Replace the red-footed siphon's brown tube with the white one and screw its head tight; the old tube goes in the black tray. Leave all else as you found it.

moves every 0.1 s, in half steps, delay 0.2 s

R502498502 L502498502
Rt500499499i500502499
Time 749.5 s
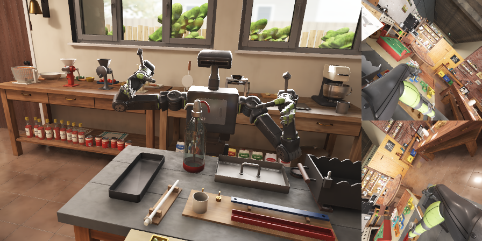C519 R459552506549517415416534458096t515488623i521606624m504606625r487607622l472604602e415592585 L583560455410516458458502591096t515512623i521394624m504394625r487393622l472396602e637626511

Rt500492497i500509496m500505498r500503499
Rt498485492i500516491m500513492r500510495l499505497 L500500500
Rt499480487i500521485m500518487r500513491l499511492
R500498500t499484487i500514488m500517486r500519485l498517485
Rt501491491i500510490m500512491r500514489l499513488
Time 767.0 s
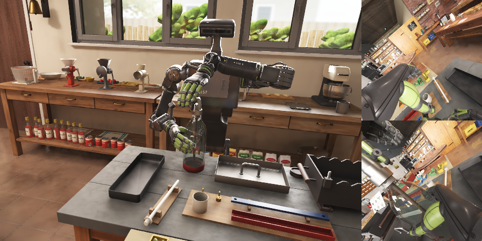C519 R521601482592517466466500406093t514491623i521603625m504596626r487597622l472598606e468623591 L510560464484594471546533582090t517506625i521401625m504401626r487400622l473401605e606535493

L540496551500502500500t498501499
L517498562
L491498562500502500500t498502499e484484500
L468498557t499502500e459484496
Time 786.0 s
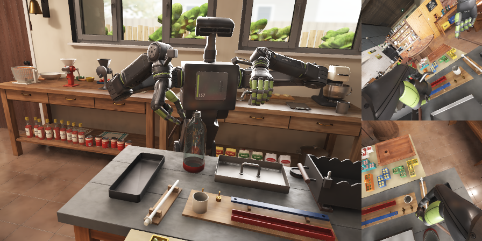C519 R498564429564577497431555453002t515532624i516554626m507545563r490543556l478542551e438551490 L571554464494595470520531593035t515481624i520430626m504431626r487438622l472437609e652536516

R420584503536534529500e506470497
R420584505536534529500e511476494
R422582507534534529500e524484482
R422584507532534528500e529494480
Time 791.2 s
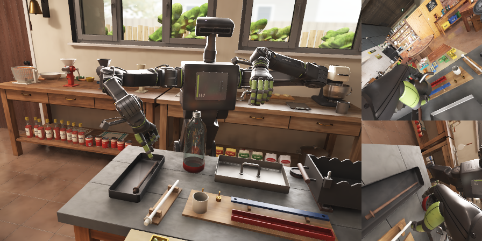C519 R476603452542590487499515599048t515504624i515590625m506544574r490540566l478539559e428544498 L571554464494595470520531593035t514481624i522431626m504431626r487438622l472437609e652536516

R514500474507562495500
R514502468505560495500
R512504460505562495500
R512504454505562493500
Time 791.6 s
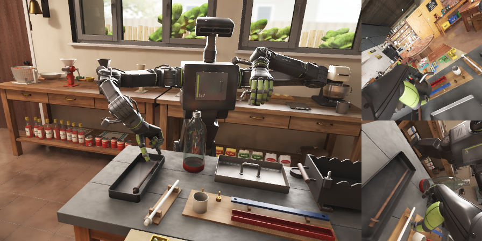C519 R479604446536590474544509590048t515504624i515590625m506544574r490540566l478539559e425545501 L571554464494595470520531593035t514481624i522431626m504431626r487438622l472437609e652536516

R509506448505562493500
R508508442505560495500
R509510438505560495500e512498486 Le500500500
R509512432505562495500 Lt505460486
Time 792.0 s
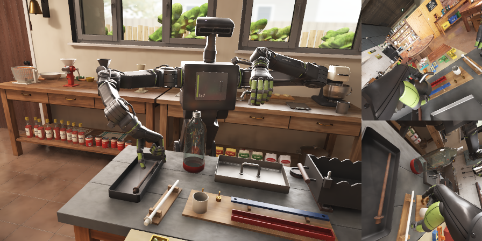C519 R480605435524590464579503561048t515504624i515590625m506544574r490540566l478539559e424547502 L571554464494595470520531593035t514481624i522431626m504431626r487438622l472437609e652536516

R506512428505562495500
R505514423505560495500
R503514419503560495500 Lt505462487
R502516415505560495500
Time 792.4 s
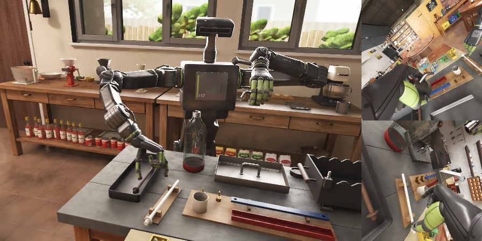C519 R481609419510592461598497519048t515504624i515590625m506544574r490540566l478539559e428547499 L571554464494595470520531593035t515481625i522431626m504431626r487438622l472437609e652536516

R502518415506558497500
R503516421504552497500 Lt504460486
R504510441502540498500
R503504465500526500500
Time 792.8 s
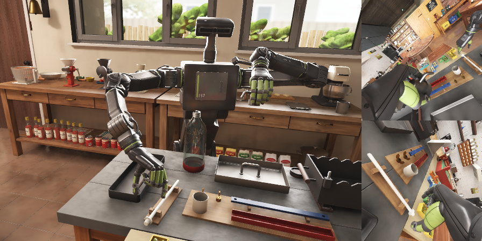C519 R481613400496593465597495475048t515504624i515590625m506544574r490540566l478539559e437548491 L571554464494595470520531593035t515481625i522431626m504432626r487438622l472437609e652536516

R500500486
R500498498
R500498502500500500500
hold
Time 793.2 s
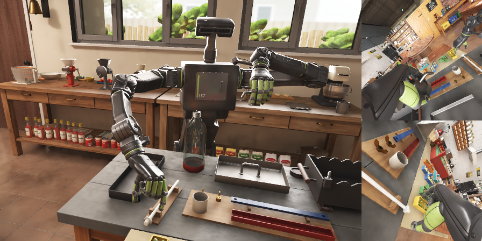C519 R481614393491594466591494460048t515504624i515590625m506544574r490540566l478539559e444549486 L571554464494595470520531593035t515481625i522431626m504432626r487438622l472437609e652536516

hold
R503496504
Rt500502500i500499500
R500508502t500513500i500488500
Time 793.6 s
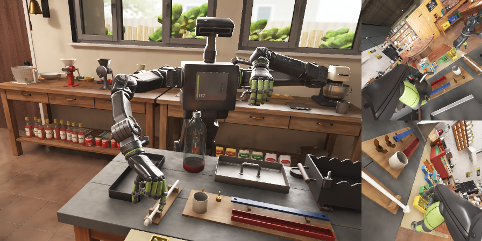C519 R481614393491594467591494459048t515504624i515590625m506544574r490540566l478539559e444549486 L571554464494595470520531593035t515481625i522431626m504432626r487438622l472437609e652536516

R500528498
R501546496t500511500i500489500
R499556496t500503500i500496500 Lt505460486m501514495
R500552498t501512498i502487498m500500497r500500498l501500498
